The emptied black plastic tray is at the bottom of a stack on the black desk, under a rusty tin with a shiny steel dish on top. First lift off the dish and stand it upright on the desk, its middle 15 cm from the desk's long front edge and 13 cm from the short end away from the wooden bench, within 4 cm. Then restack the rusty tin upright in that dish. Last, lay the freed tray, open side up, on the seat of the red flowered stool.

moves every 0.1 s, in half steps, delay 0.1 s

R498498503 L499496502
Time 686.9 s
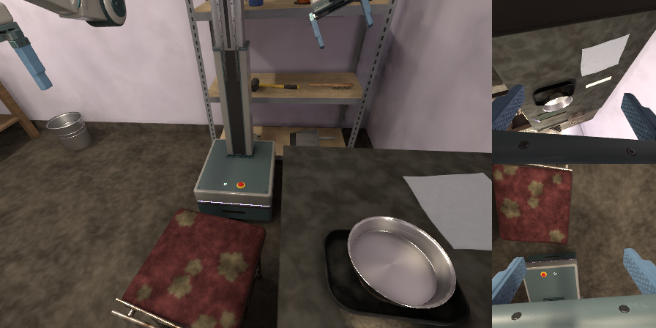C542 R385544357500600500401500514110e396522440 L558547420525573436591460489110e606519520

R499502502 L499500502
R499510502e500510497 L499510502e498516499
R499524502e500526497 L498524503e497532500
R498540503e500542497 L499542504e497548500
R499556502e500554500 L498556503e492562504
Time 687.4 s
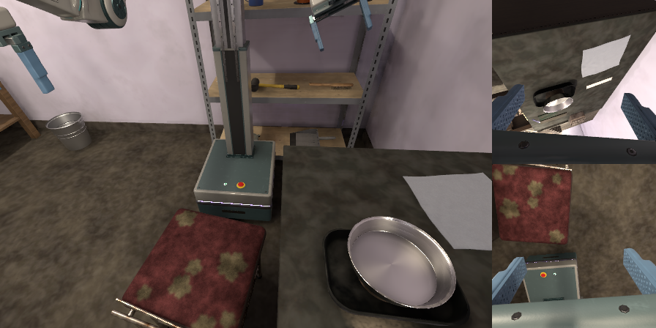C542 R385547357500600500401500514110e396525440 L558550420525573436591460489110e606522520

R499566502e500560503 L499566502e486572509
R499566502e500560503 L499566502e487572508
R498562503e500558500 L499562502e492566504
R498558503e500558500 L499556504e496562502
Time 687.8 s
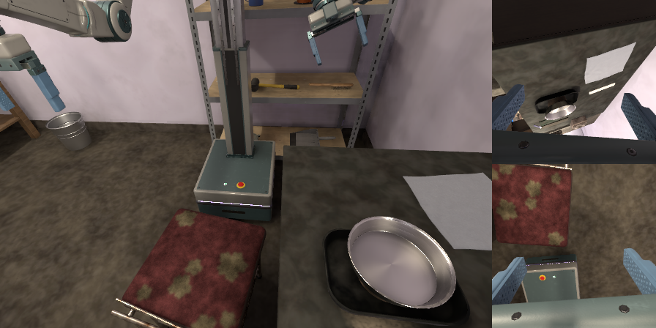C542 R385556357500600500401500514110e396532441 L558559420525573437591460489110e605530522

R499554504e498556499 L498552503e500560497
R500554503e500556497 L499552502e500560497
R499554502e500556497 L499554502e500560497
R499554502e500556497 L499554502e500560497
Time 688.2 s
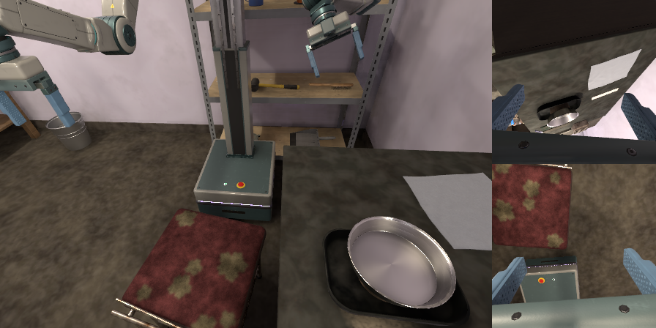C542 R385565357500600500401500514110e396541441 L558568420525573436591460489110e605539522

R498556503e498558499 L499556502e498562499
R498556503e498558499 L499556502e498562499
R498556503e500558500 L499556502e497562500
R499554502e500556497 L500554503e498560499
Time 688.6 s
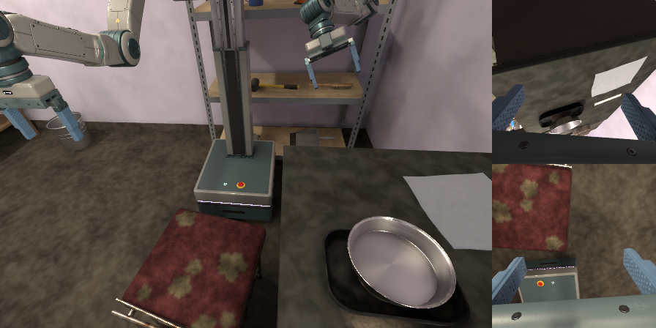C542 R385574357500600500401500514110e396550441 L558577420525573436591460489110e605547522

R499550502e500554497 L499550504e501556496
R499542502e499552494 L499542504e511548488
R499530502e499540494 L498528503e509536487
L499514502
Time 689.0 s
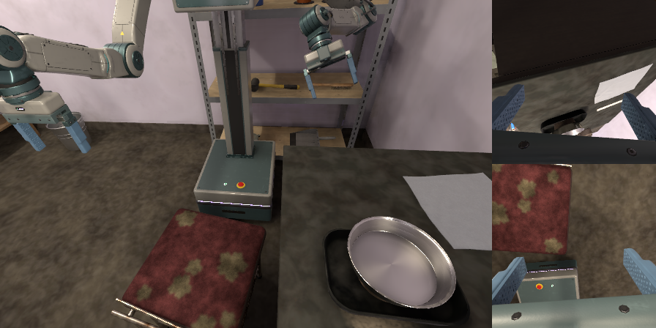C542 R385582357500600500401500514110e396560440 L558585421525573437591460489110e606557521

hold
hold
hold
L503496472499496504460
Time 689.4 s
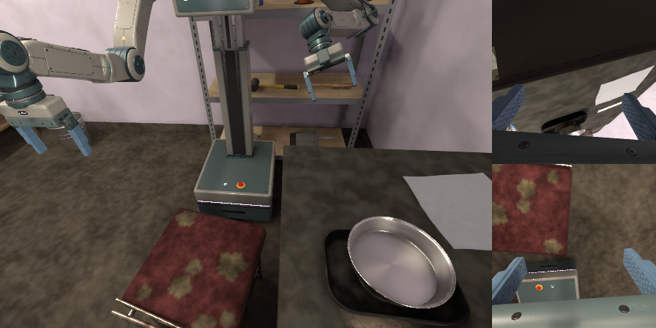C542 R385583357500600500401500514110e396562440 L558586420525573437591460489110e607558520

L505496439500492507460
L510494398501484516460
L510492374502478521500
L510490357500474527460
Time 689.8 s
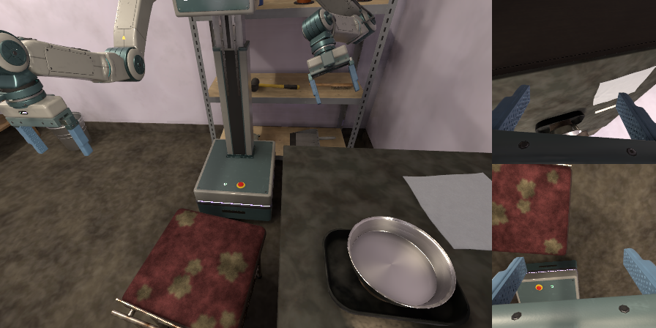C542 R385583357500600500401500514110e396562440 L560586408524575439594466495076e602566510

L511490349499470532468
L509488348500466534500
L509488351500464537500
L508488353500462537500
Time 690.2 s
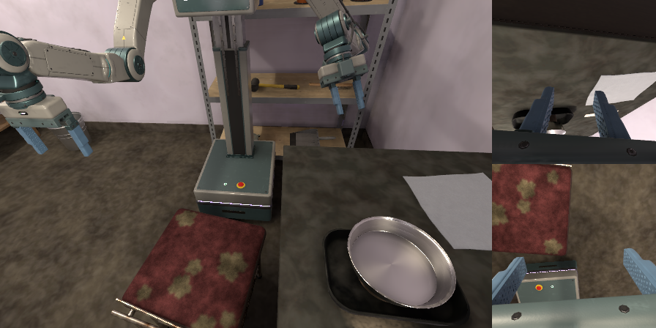C542 R385583357500600500401500514110e396562440 L562585385521579443598482512044e590576490

L509490355501462540500
L509490358501462540500
L511488359501462540500
L509488358500460537500
